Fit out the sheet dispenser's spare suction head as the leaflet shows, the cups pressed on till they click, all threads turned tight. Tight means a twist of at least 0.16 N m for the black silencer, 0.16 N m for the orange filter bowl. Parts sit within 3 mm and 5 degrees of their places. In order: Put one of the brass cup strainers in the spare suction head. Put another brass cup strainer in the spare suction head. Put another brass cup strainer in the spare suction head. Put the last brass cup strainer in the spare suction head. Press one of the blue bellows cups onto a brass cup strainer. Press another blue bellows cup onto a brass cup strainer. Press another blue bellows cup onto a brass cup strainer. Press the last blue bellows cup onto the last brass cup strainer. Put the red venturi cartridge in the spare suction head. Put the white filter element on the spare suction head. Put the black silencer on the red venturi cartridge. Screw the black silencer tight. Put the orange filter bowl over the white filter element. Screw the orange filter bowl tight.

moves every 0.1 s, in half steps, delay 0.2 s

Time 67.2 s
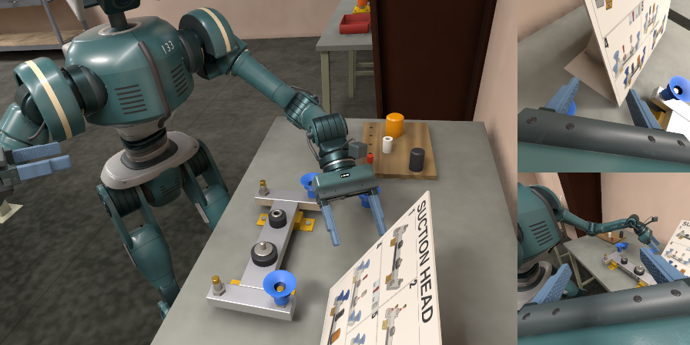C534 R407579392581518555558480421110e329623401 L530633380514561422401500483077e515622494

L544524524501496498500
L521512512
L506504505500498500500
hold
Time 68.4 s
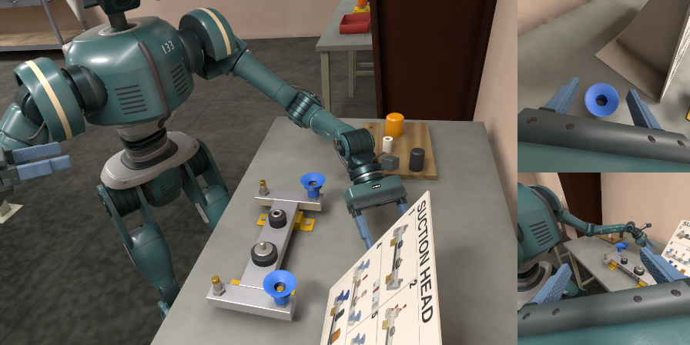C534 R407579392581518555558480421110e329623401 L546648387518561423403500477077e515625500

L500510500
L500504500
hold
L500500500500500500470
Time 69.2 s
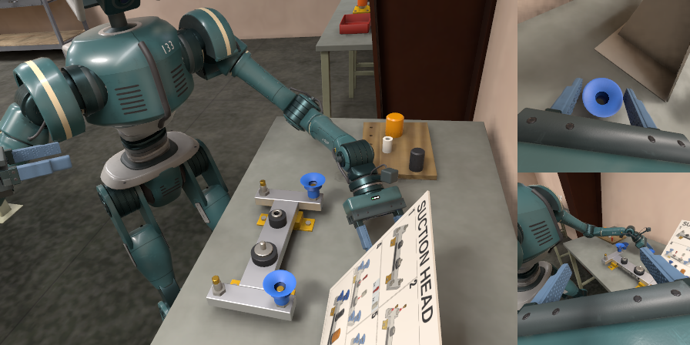C534 R407579392581518555558480421110e329623401 L545653386518561423403500477067e514626500

hold
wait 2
L500488500
L494474499
L464450497500506500500
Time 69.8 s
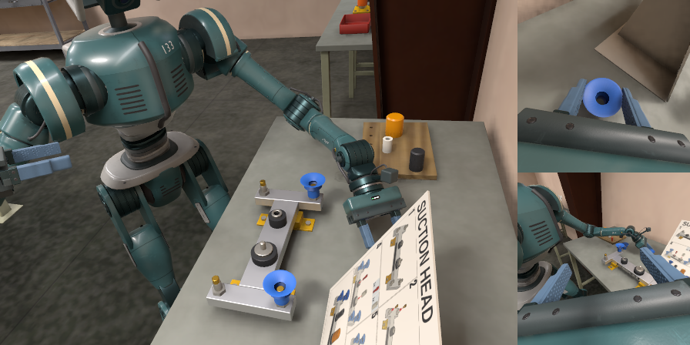C534 R407579392581518555558480421110e329623401 L545653386518561423403500477055e514626500

L429434497503512499500
L412430496503512499500
L406432495500512500500
L403438496499514502500
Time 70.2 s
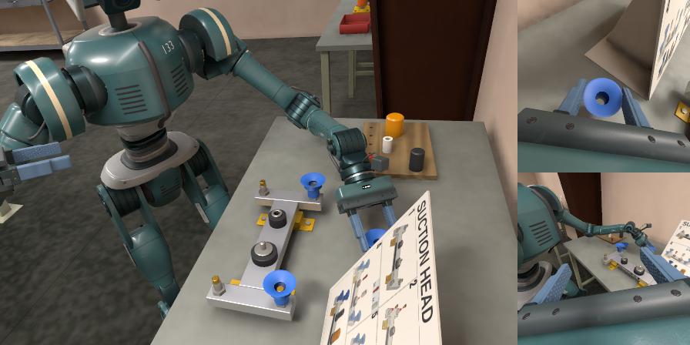C534 R407579392581518555558480421110e329623401 L538643386515562423402500481055e515625500

L399444496500514500500
L392454496502514501500
L388464496502514501500
L388476496500514500500
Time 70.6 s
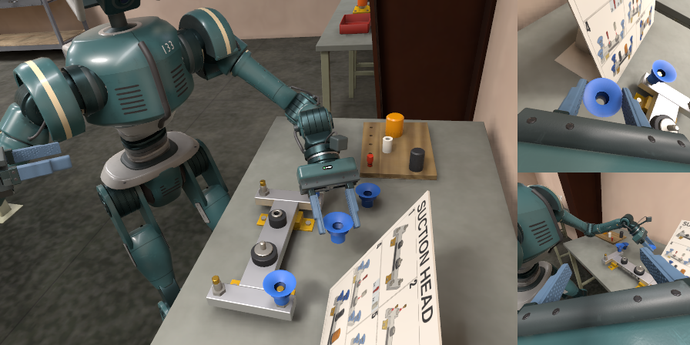C534 R407579392581518555558480421110e329623401 L517630385508562422400501490055e515624498

L383486496500514500500
L383498496500514500500e464518468
L385506497500512500500
L389518499502512501500
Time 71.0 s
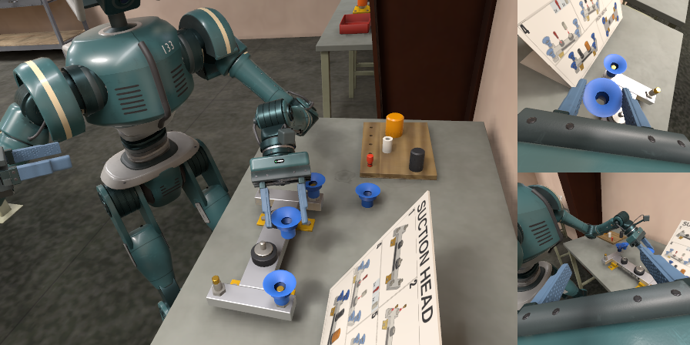C534 R407579392581518555558480421110e329623401 L496624385501562421400501499055e511625491

L398524498502512501500
L422522498500510500500
L450516500500506500500
L476508500500504500500
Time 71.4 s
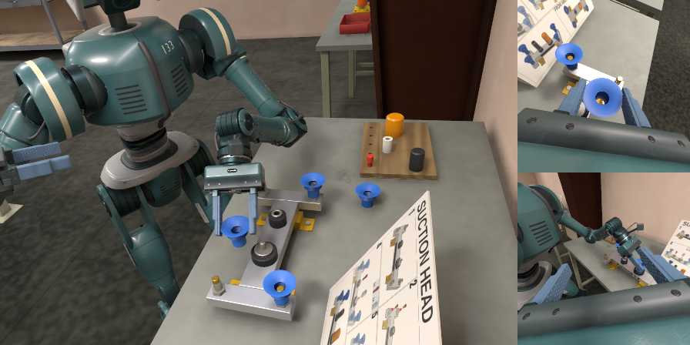C534 R407579392581518555558480421110e329623401 L469626384493562422400500509055e502630486

hold
hold
hold
L499500478
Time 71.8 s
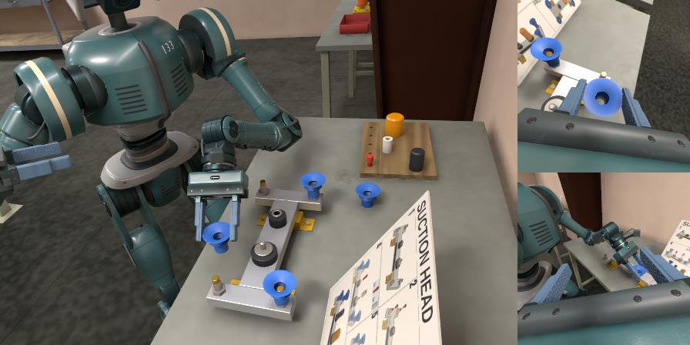C534 R407579392581518555558480421110e329623401 L462628384490562422401500513055e499631484

L495500456
L492500444
L495500443
L496498450
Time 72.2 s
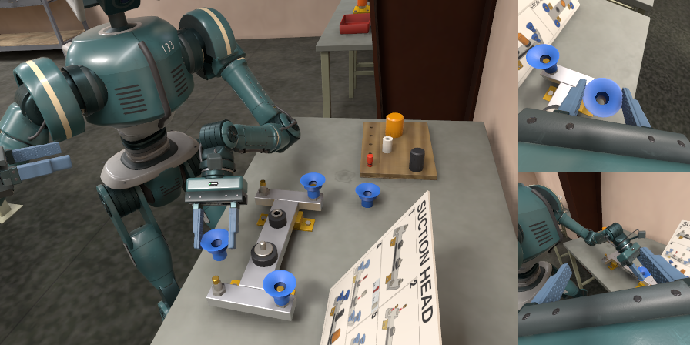C534 R407579392581518555558480421110e329623401 L462628380490562422401500513055e498630481

L495500463
L497504477
L500510491
L499516497
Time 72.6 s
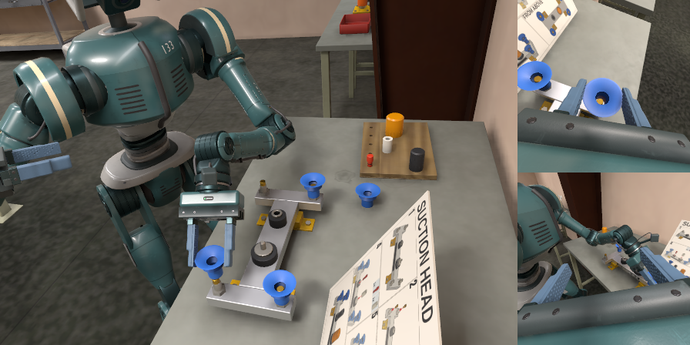C534 R407579392581518555558480421110e329623401 L460628369490562422401500513055e494626474

L500524500
L500530500
L500532500
L500520500
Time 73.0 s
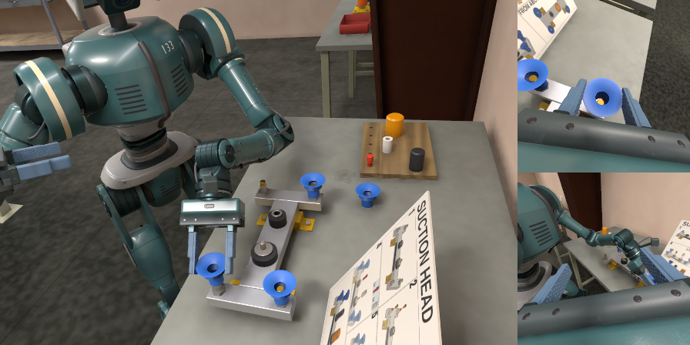C534 R407579392581518555558480421110e329623401 L460632368490562422401500513055e494627474

hold
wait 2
L502504501
L502510501
L502514501
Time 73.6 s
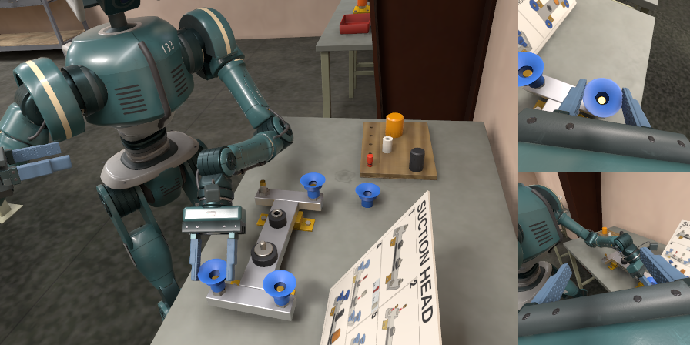C534 R407579392581518555558480421110e329623401 L460636368490562422401500513055e493628475

L502512501
L502518501
L501522498
L501528498
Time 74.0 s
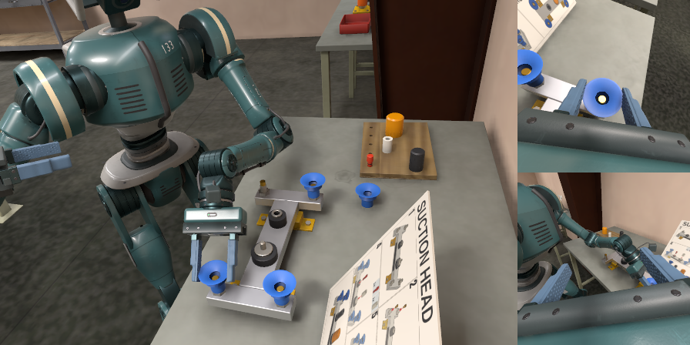C534 R407579392581518555558480421110e329623401 L460637368490561422401500513055e493629476

L502532501
L502536501
L503540499506498501490
L501502498502500501500
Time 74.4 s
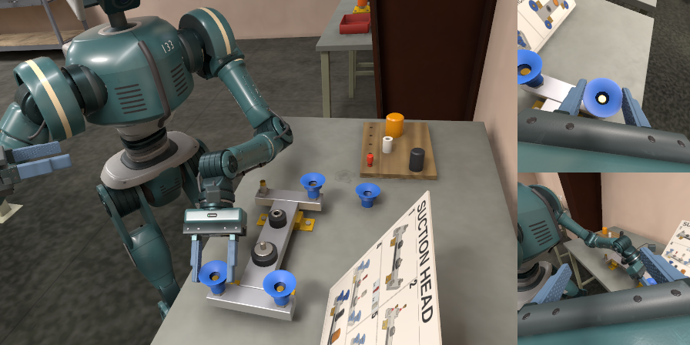C534 R407579392581518555558480421110e329623401 L460637368490560421401501513054e493630477

L501502498504500500500
hold
hold
hold
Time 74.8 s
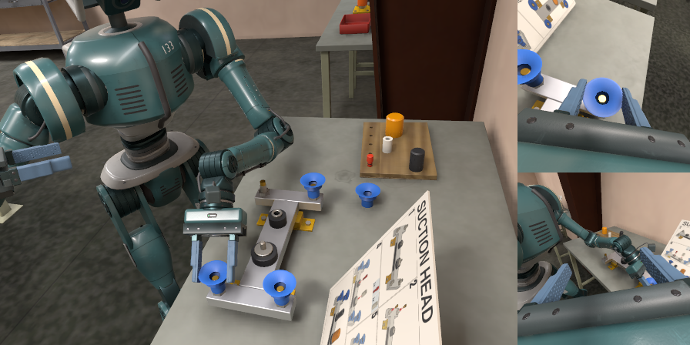C534 R407579392581518555558480421110e329623401 L460638368490561421401501513054e493630477

hold
L501498498504498502500
L501492498
L501492498500498500500
hold
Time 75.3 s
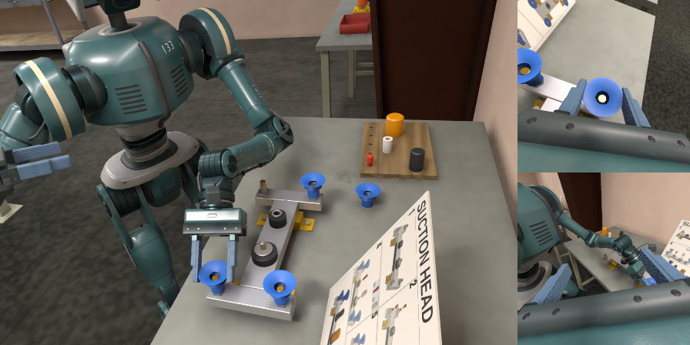C534 R407579392581518555558480421110e329623401 L460638368490562423401500513054e493629476

hold
L501492498498500499517
hold
L500490500
L500484500
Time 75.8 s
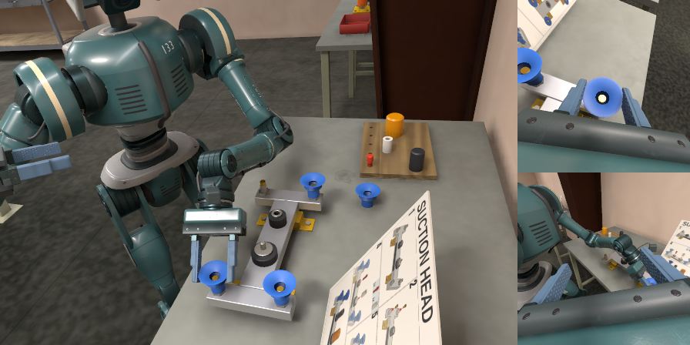C534 R407579392581518555558480421110e329623401 L460637368490562422401500513059e493629476

L500470500
L505460504500498500505
L533458528502494501500
L567462556502490501500
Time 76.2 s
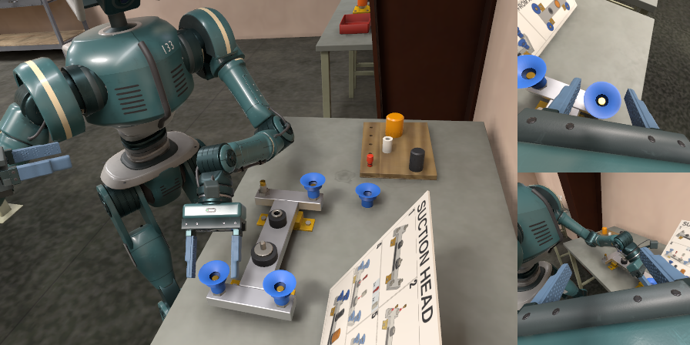C534 R407579392581518555558480421110e329623401 L460633368490562422401500513071e494627474

L585466569502488501500
L586470571502486501500
L586478571504486502500
L590482573504488500500e542500563
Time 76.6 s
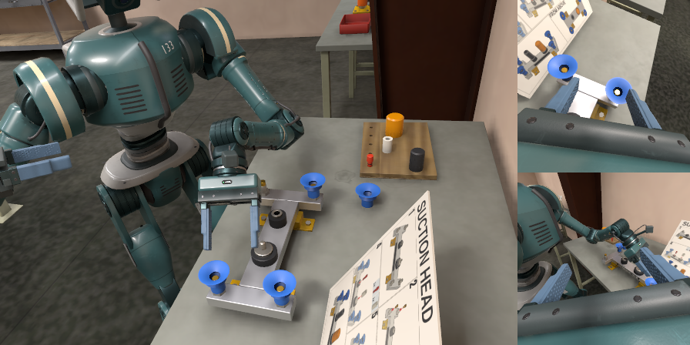C534 R407579392581518555558480421110e329623401 L472625378495563422400500506076e502626481

L592488574504488500500
L589496575504488502500
L589502575502486501500
L590506573502486501500
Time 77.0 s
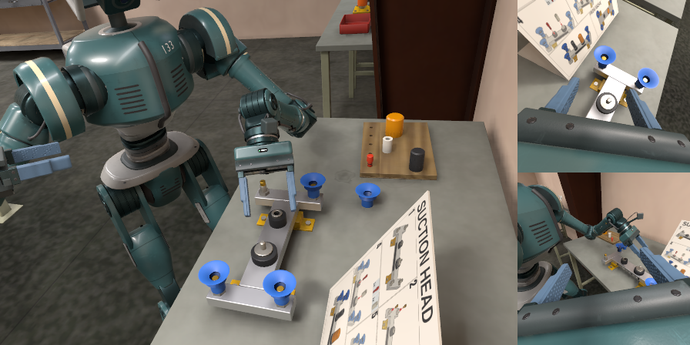C534 R407579392581518555558480421110e329623401 L491621393502564424400500497076e511626494

L590512573504488500500
L590518573504488500500
L588526572502486501500
L585534571502486501500
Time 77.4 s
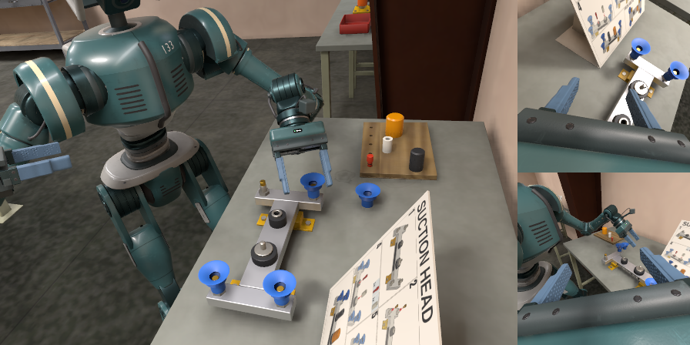C534 R407579392581518555558480421110e329623401 L508622407509566425401499488076e518625513

L583542570503488499500e495492585
L582548567503488499500
L577552563502486501500
L570552555502488501500
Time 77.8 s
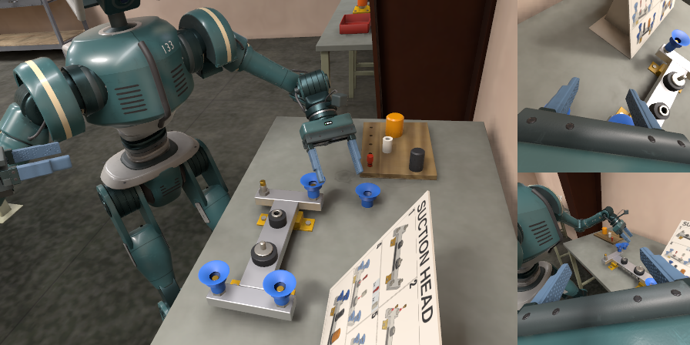C534 R407579392581518555558480421110e329623401 L529629424516567428403500478076e519623532

L550542540502492501500
L532526527503494499500
L516512514
hold
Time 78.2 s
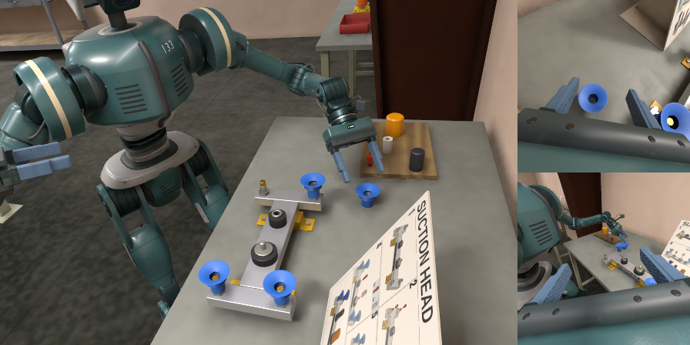C534 R407579392581518555558480421110e329623401 L543640436521568430405499470076e517620545

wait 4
L498500499
hold
L498500499
hold
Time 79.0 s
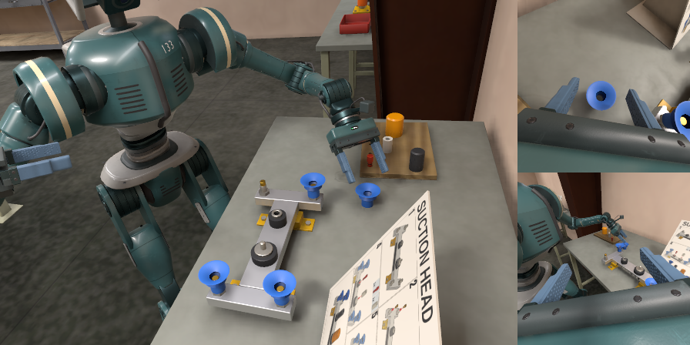C534 R407579392581518555558480421110e329623401 L545641437523569431405500469076e517620547

hold
L501520494
L504540486502500501500
L504548486
L503546488
L501536494
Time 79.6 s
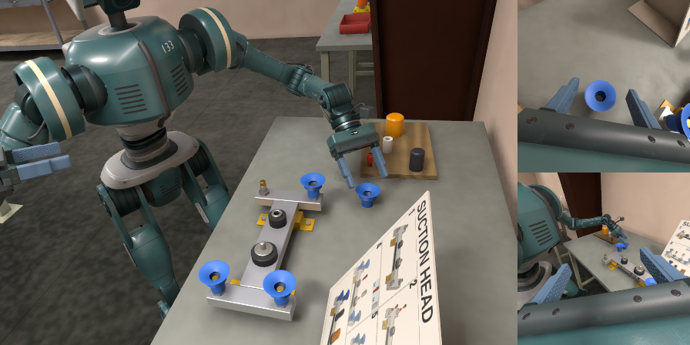C534 R407579392581518555558480421110e329623401 L545645436523569432405500469076e516622545

L499522497
L500512500
L500504500
hold
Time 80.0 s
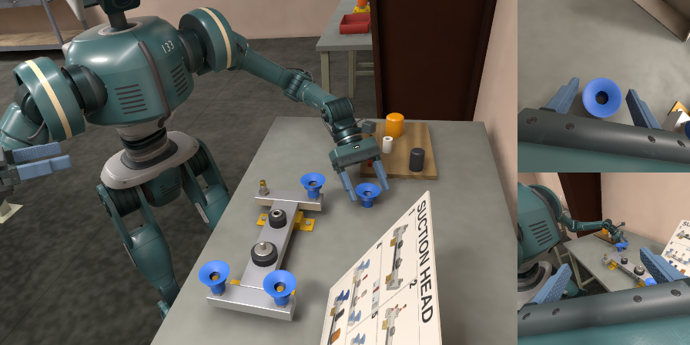C534 R407579392581518555558480421110e329623401 L546652434523570432405500469076e514625543

L500498500499500502471
hold
L500500500500500500500
hold
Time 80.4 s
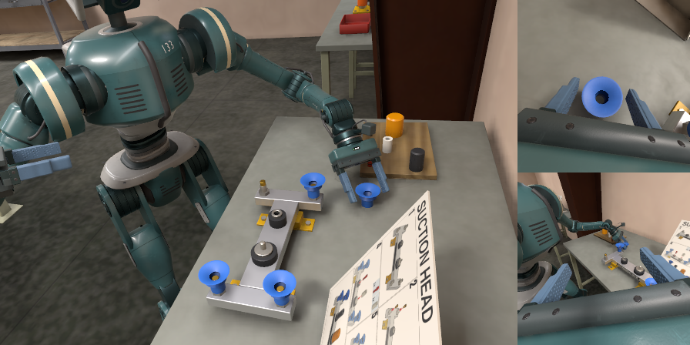C534 R407579392581518555558480421110e329623401 L546653434522570432405499469072e514625543

hold
hold
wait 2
L500488500
L495474502500502500500
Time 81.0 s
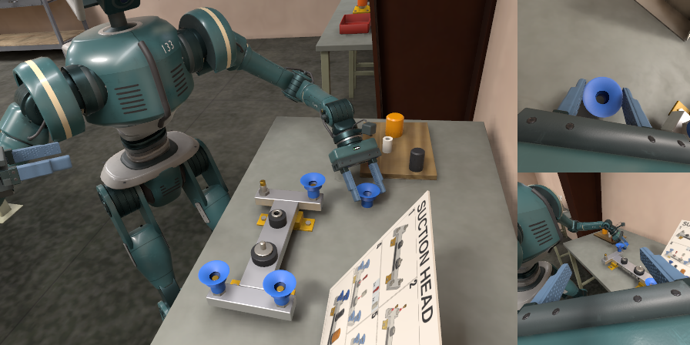C534 R407579392581518555558480421110e329623401 L546653434522570432405500469056e514625543

L474448508500516500500
L447432516500532500500
L432422520500538500500
L427426522500540500500
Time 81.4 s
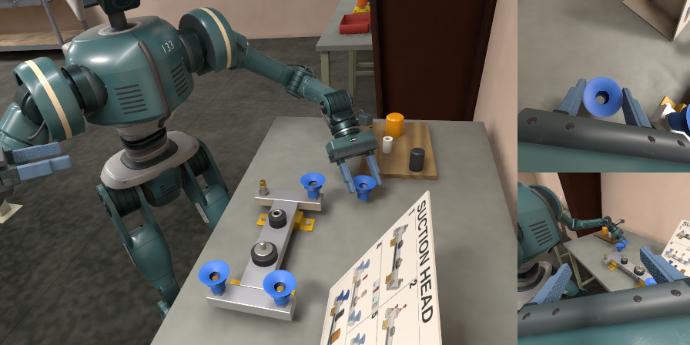C534 R407579392581518555558480421110e329623401 L543648435519570431404499473056e516622545

L421432524500540500500
L416438526499540502500
L410452530499540502500
L405466532500542500500
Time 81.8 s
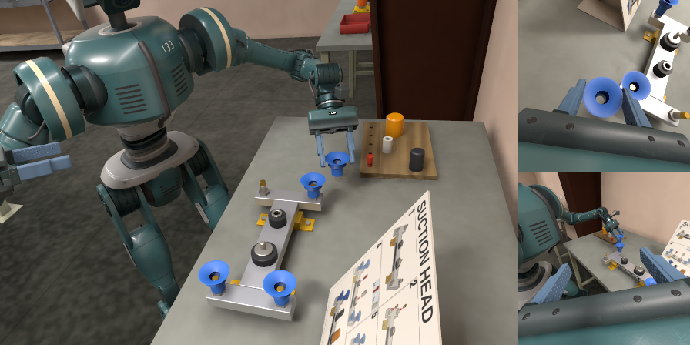C534 R407579392581518555558480421110e329623401 L526630441497569428400500505056e520612552

L399484534500542500500
L401500535499540502500
L409512532499536502500
L427520526502530501500
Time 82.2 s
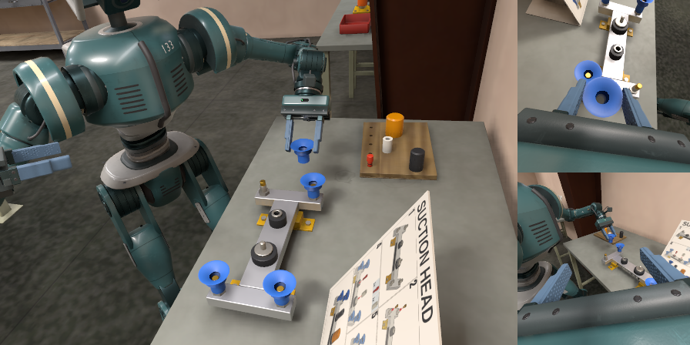C534 R407579392581518555558480421110e329623401 L505625448476569432406501534056e520606557

L451520517502520501500
L469514510500512500500
L487506505500506500500
hold
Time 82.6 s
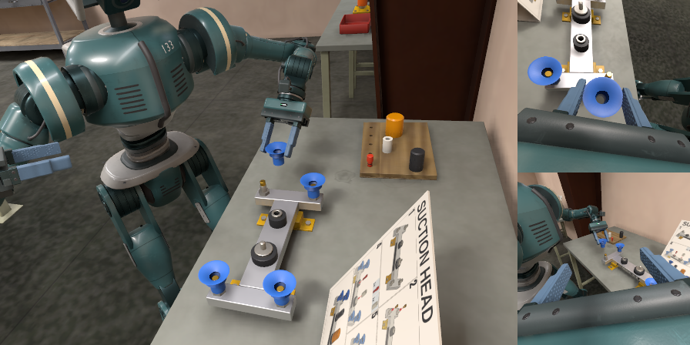C534 R407579392581518555558480421110e329623401 L491628453463569438414500551056e519606560

L500500500
hold
L497500497
L488502484
L477504468
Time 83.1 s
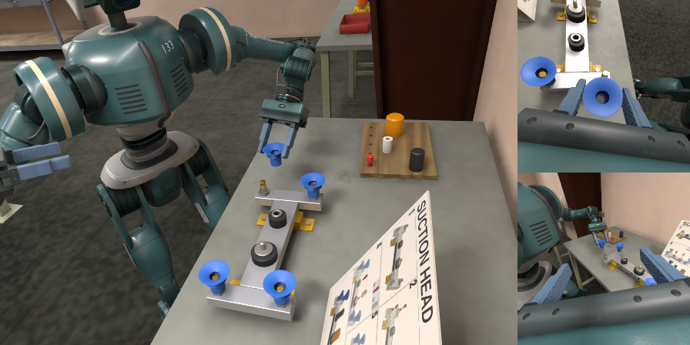C534 R407579392581518555558480421110e329623401 L490628453462570439415500553056e518606560

L470504458
L468504455
L471504461
L479504469
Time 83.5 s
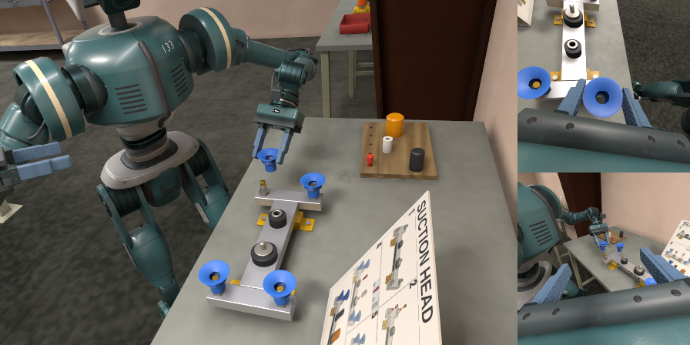C534 R407579392581518555558480421110e329623401 L486629447462569439415500553056e519613551

L488508482
L495512491
L498518499
L500522500
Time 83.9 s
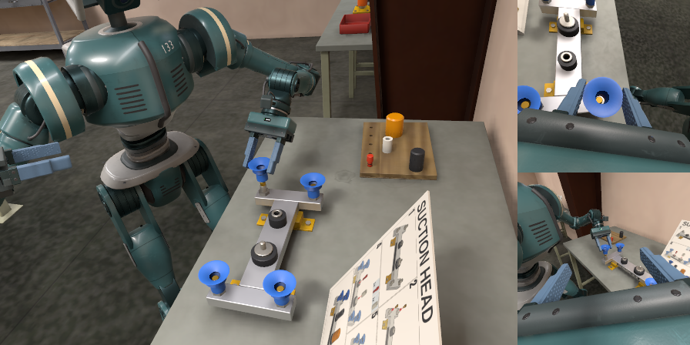C534 R407579392581518555558480421110e329623401 L481630441462569439415500553056e519620542

L500528500
L500532500
L499522502
hold
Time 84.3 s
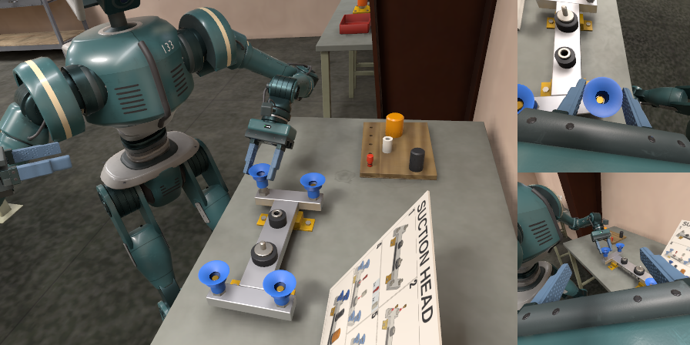C534 R407579392581518555558480421110e329623401 L481635440462569439415500553056e517621543

hold
L500500500
L500504500
L500508500
L500512500
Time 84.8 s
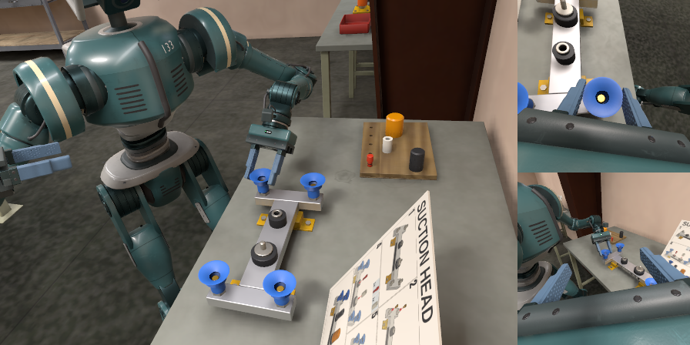C534 R407579392581518555558480421110e329623401 L481638440462569438415500553056e516622544

L500516500
L499520502
L499526502
L499530502
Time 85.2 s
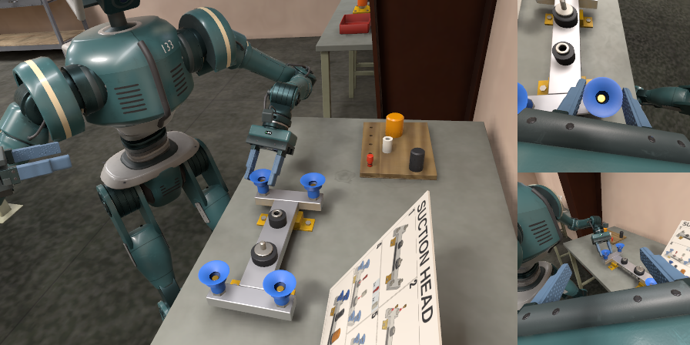C534 R407579392581518555558480421110e329623401 L481638440462568438415501553056e516622545

L500500500502500501500
L500498500504500500500
L500496500
hold
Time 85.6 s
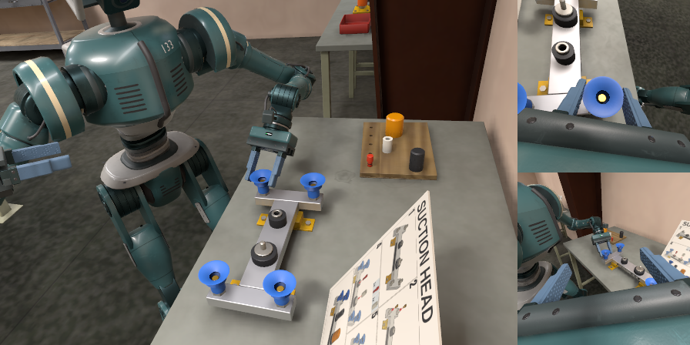C534 R407579392581518555558480421110e329623401 L481639440462568438415501553056e516622545

hold
hold
L499492502502500501500
L499486502
hold
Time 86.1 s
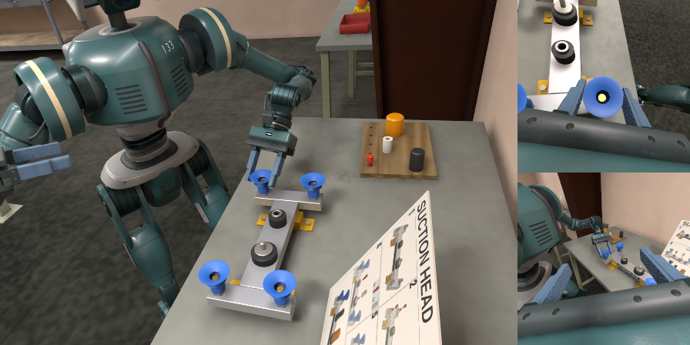C534 R407579392581518555558480421110e329623401 L481639440462569438415501553056e516622545

hold
hold
hold
hold
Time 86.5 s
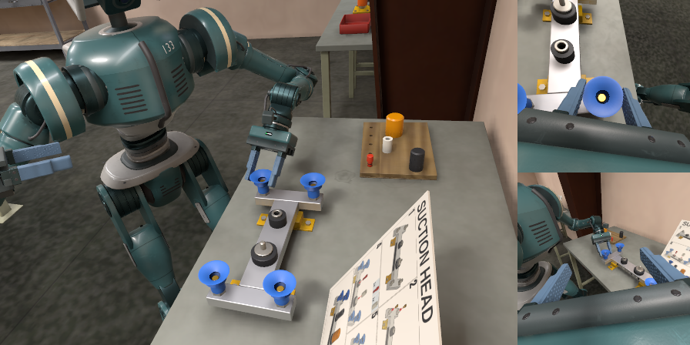C534 R407579392581518555558480421110e329623401 L481637440462569439416500553056e517622544

hold
hold
L502504501
L502504501
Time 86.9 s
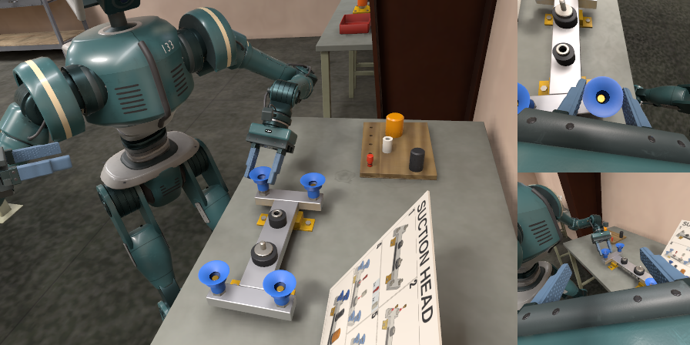C534 R407579392581518555558480421110e329623401 L481637440462569439415500553056e517621544

hold
hold
L500502500
L499506502
L499510502501498498500
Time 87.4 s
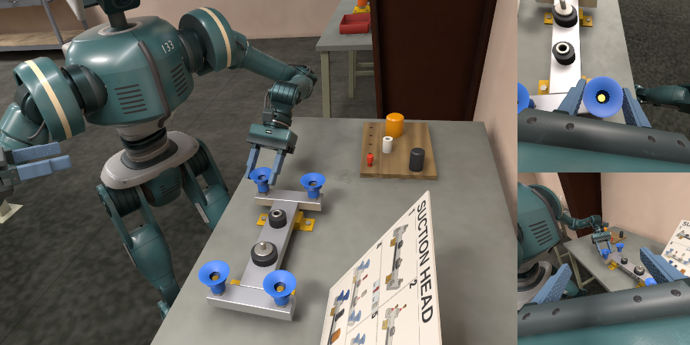C534 R407579392581518555558480421110e329623401 L481637440462569439415500553056e517621544

L500512500
L500514500
L500518500
L499522502
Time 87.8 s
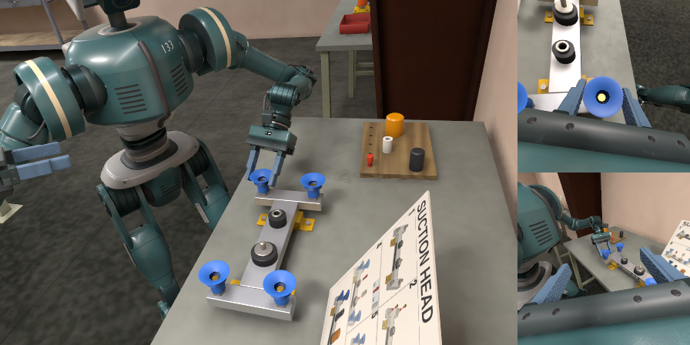C534 R407579392581518555558480421110e329623401 L481639440463569438415501553056e516622545

L501528503
L501530503
L499534502
L499538502
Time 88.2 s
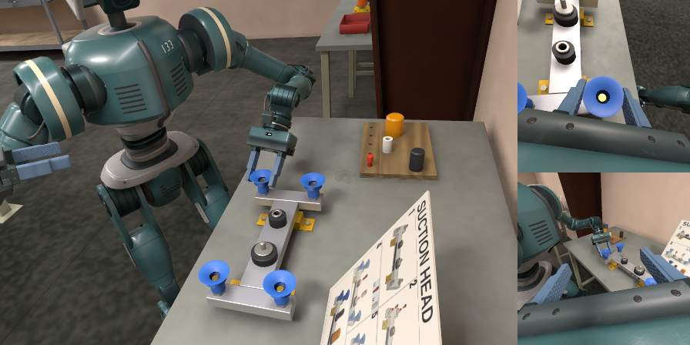C534 R407579392581518555558480421110e329623401 L481639440463568437415502553055e516622546

L503500499502500501500
hold
L501500498
L501500498499500502490
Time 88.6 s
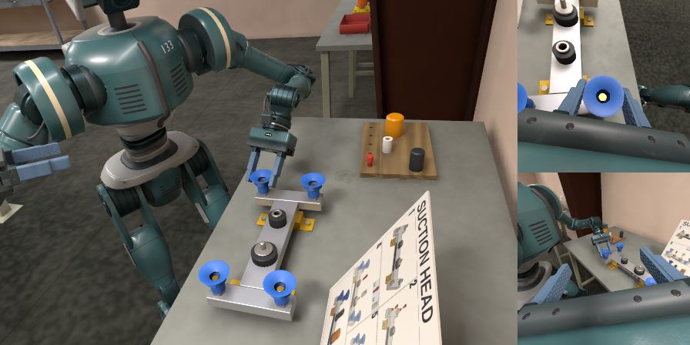C534 R407579392581518555558480421110e329623401 L481639440463569437415504553055e516622546

hold
hold
L501494498
L501490498
L501488498
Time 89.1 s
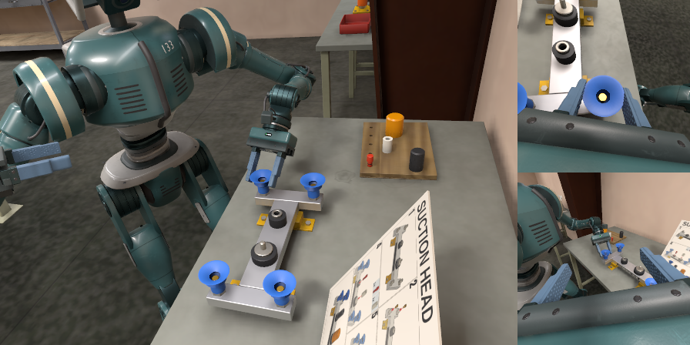C534 R407579392581518555558480421110e329623401 L481639440463568437415504553055e516622546

hold
hold
L501490498498498504517
hold
L500492500
